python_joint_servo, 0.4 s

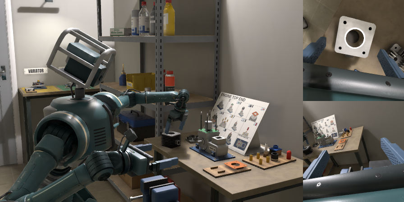R joints -19 60 41 127 -56 47 -35, 402 -283 266, 63 77 -7, 77 -63 -9, 110. L joints 75 90 -71 88 -101 109 143, 315 603 98, -27 17 -95, 55 84 0, 110. Torso joints 258. Base. Camera 583 -1253 612, -20 96 -18, 98 21 -1
right.servo_j([-0.337, 1.045, 0.707, 2.217, -0.972, 0.818, -0.610])
right.gripper.move(0.110)
left.servo_j([1.308, 1.563, -1.238, 1.534, -1.765, 1.906, 2.496])
left.gripper.move(0.110)
torso.move(0.258)
base.move(0.000, 0.000, 0.000)

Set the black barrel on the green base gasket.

left.servo_j([1.228, 1.609, -1.299, 1.549, -1.749, 1.763, 2.486])
left.gripper.move(0.094)
